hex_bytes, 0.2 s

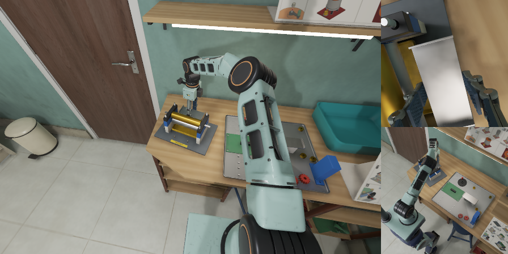R 9 641 647, 0 100 -1, 41 1 91, 59. Base. Camera 737, 0 77 64, 100 0 0

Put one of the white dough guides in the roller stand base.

80180180F800800800A4E800800800
